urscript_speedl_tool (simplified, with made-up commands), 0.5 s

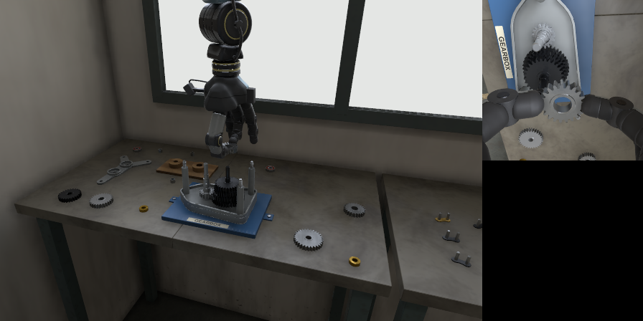R -27 308 707, 2 100 2, 38 -3 93, 35, tips 0 -30 158, 30 96 176, 0 28 159, -30 94 176. Camera 463, 0 43 90, 100 -1 0

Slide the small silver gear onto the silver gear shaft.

speedl(in_tool([0.076, -0.048, 0.030, 0.01, 0.00, -0.13]), a=5)
rq_move(221)
set_thumb([0.000, 0.000, 0.000])
set_index([0.000, 0.000, 0.000])
set_middle([0.000, 0.000, 0.000])
set_ring([0.000, 0.000, 0.000])
